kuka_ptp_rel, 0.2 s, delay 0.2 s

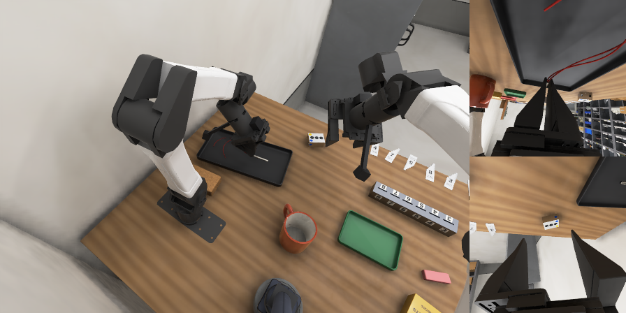R joints 45 30 64 58 91 11, 394 44 941, 35 32 -88, -57 82 8, 72. L joints -6 -8 131 52 54 -82, 300 259 845, 12 -58 -81, 98 21 -1, 5. Camera -99 42 1437, 49 34 -80, 57 -82 0

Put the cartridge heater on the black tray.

L: PTP_REL {A1 0.06, A2 0.71, A3 0.79, A4 -1.50, A5 -0.10, A6 0.13}
L: GRIP(3.1)
